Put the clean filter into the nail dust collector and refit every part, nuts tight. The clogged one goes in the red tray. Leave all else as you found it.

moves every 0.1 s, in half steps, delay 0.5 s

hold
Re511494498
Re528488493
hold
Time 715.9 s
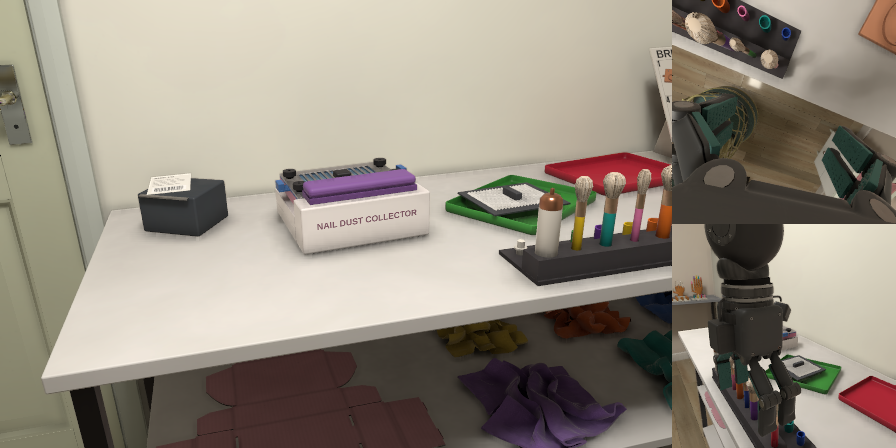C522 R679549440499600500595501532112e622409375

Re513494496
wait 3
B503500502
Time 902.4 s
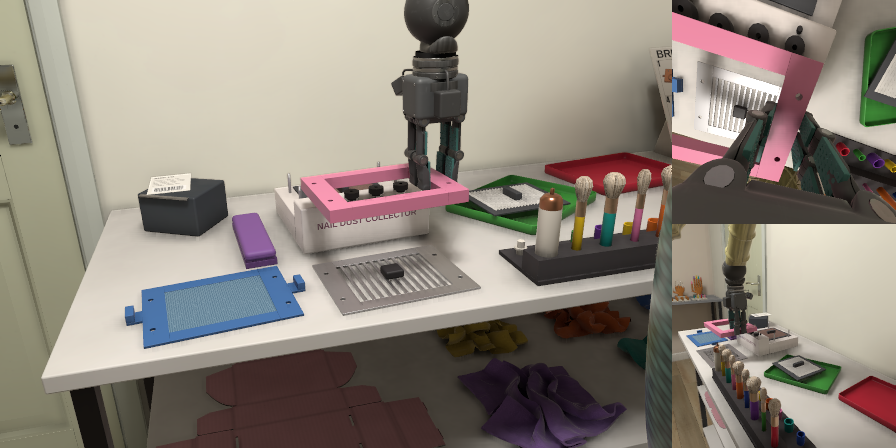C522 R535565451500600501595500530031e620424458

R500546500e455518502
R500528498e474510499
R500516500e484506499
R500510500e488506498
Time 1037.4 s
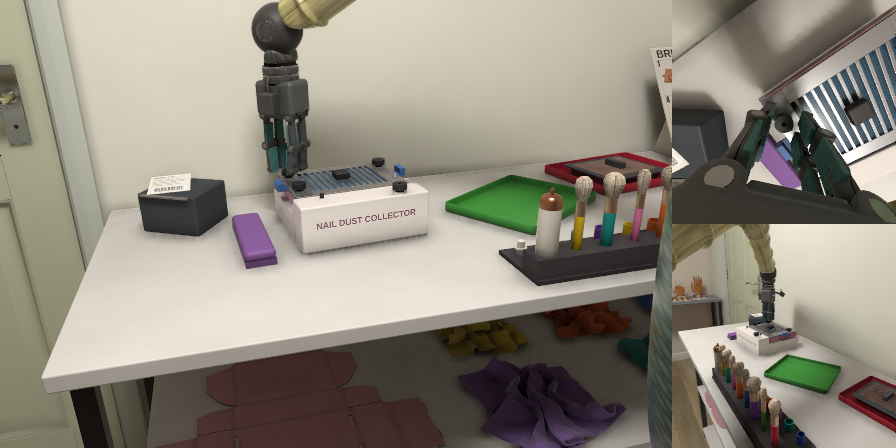C522 R474569504500600500593500463032e573460459

R500500500500400500500e521528528
R500500498500400500500
R500500498500400500500e518528526
R500500500500400500500
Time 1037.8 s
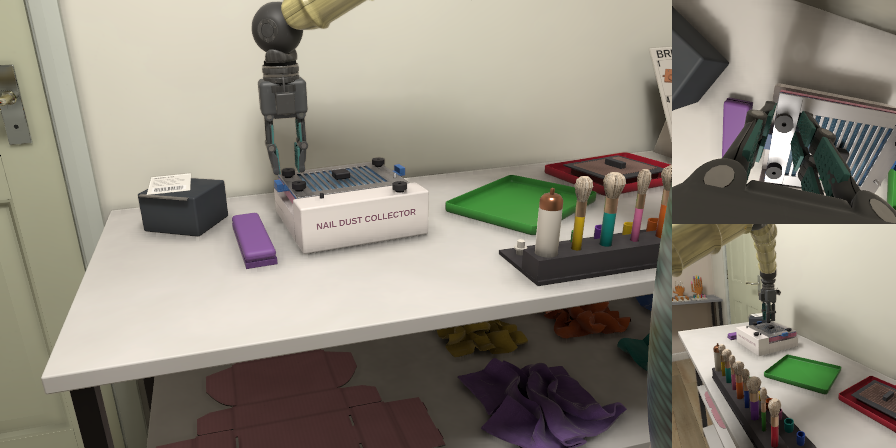C522 R474569504500600500589500546032e579465466

R500500500500400500500e514528523
R500500498500400500500
R500500500500400500500e513528519
R500500500500400500500
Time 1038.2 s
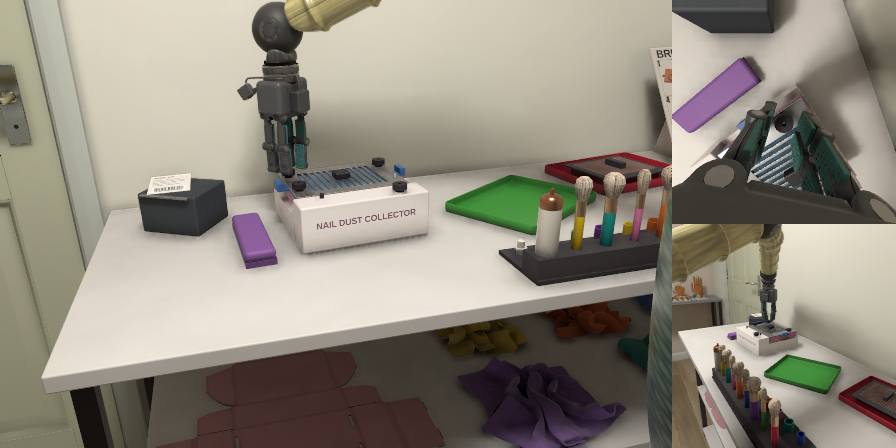C522 R474569504500600500541500591032e583471472

R500502500500400500500e511526516
R500500500500400500500
R498500498500400500500e511530516
R498500498500400500500
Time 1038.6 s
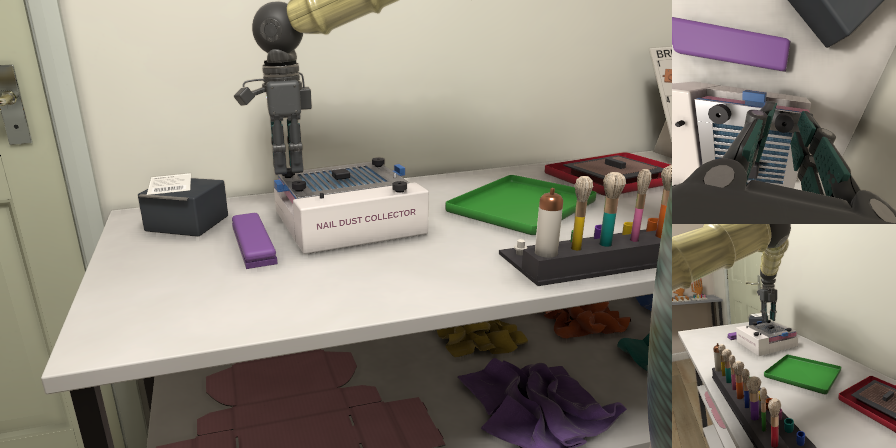C522 R474568504500600500466500594032e586477476

R500502500500402500500
R500502500500408500500e506520509
R500502500500420500500
R500504500500446500500
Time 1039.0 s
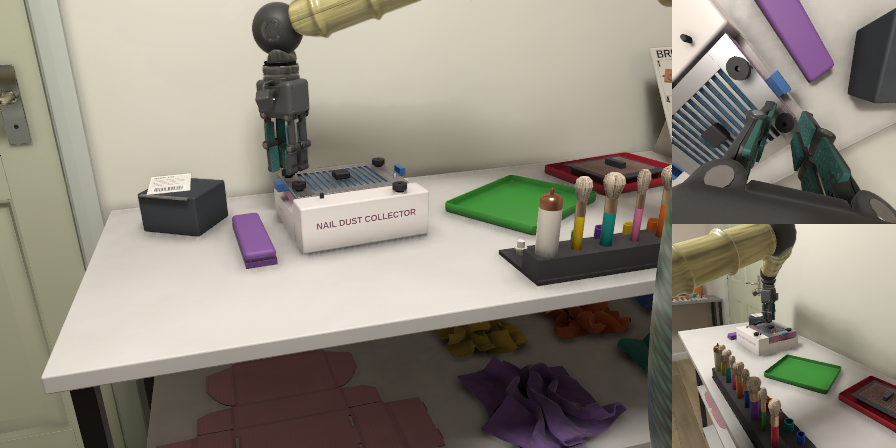C522 R474568504500600500410500544032e589483480

R500500498500478500500
R500498498
R500498500500500500487
hold
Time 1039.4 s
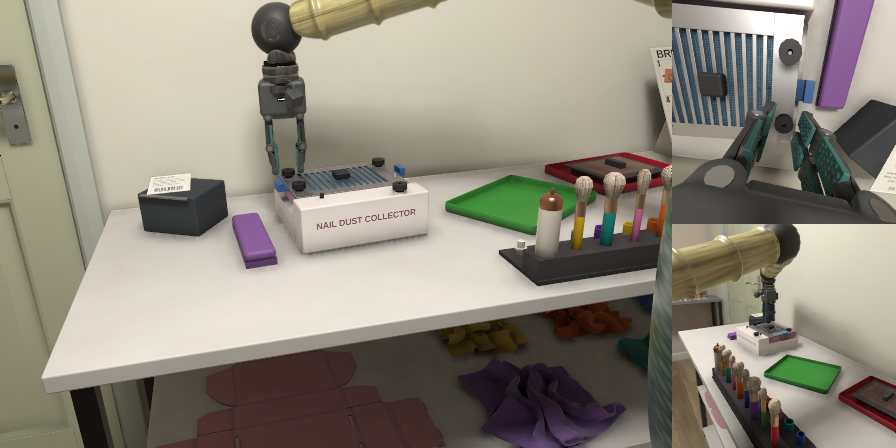C522 R474569504500600500403500477032e590487482

hold
hold
hold
R500500498500520500500e500500500
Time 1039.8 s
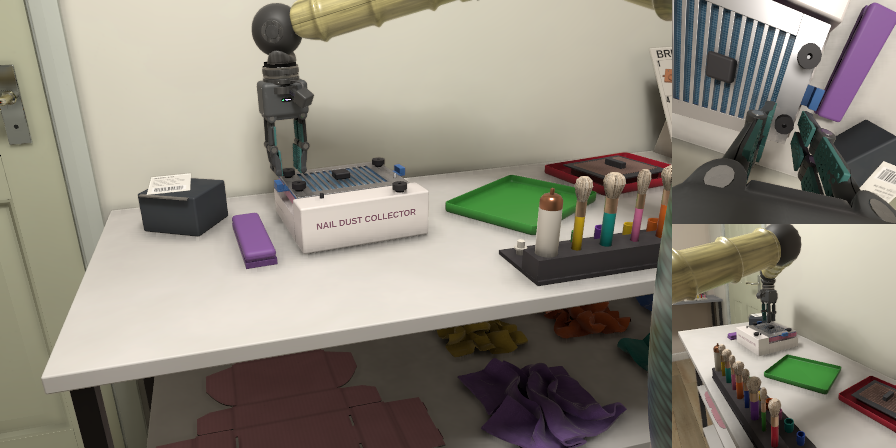C522 R474569504500600500406500467027e590488482

R500500498500548500500
R500500498500572500500e493488495
R500500498500590500500
R500500498500598500500e492480490
R500500498500600500500
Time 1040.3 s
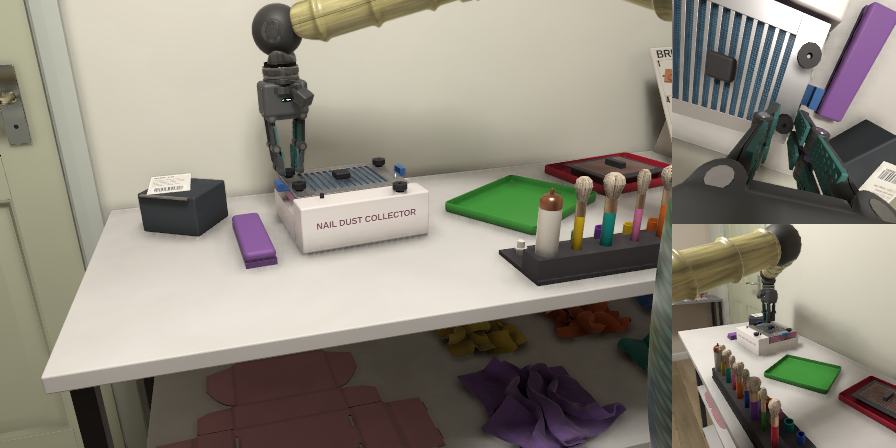C522 R474569504500600500405500469022e590488482

R500500498500600500500e490474486
R500500498500600498500
R500500498500600498500e486478485
R500500498500600500500
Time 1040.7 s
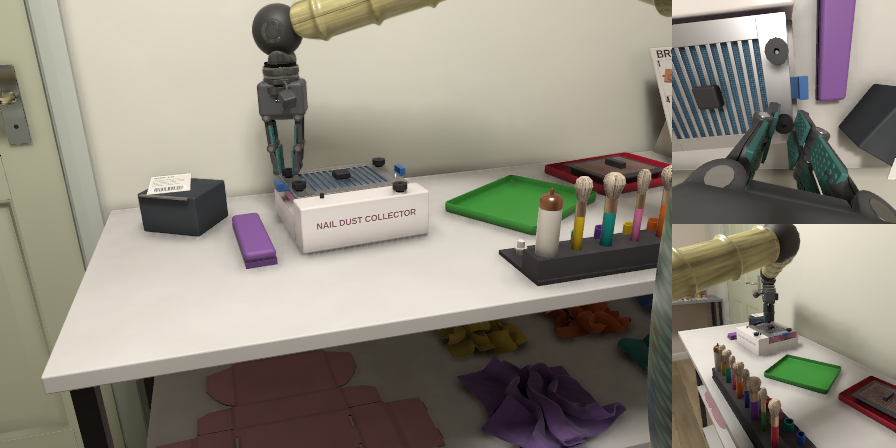C522 R474569504500600500404500527022e589484480

R500500498500600500500
R500500498500600500500e483476481
R498500498500600498500
R498500498500600498500e481478478
